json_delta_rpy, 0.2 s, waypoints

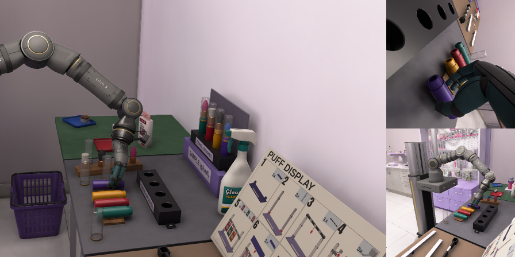R 496 -110 33, -34 4 -94, -12 -99 0, 34, tips 13 16 104, 18 62 105, 3 63 105. Base. Camera 254 -1316 623, 35 88 -32, 94 -34 9

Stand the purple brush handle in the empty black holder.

{"arm": {"position": {"x": 0.2, "y": 0.4, "z": -7.3}, "rotation": {"roll": -0.3, "pitch": -0.4, "yaw": 0.1}, "grip": 0.31, "thumb": {"thumb_x": 0.0, "thumb_y": 5.2, "thumb_z": 0.0}, "index": {"index_x": 0.0, "index_y": -5.0, "index_z": 0.0}, "middle": {"middle_x": 0.0, "middle_y": -4.2, "middle_z": 0.0}}, "base": {"forward": -0.1, "left": -0.7, "turn_left": 0.0}}
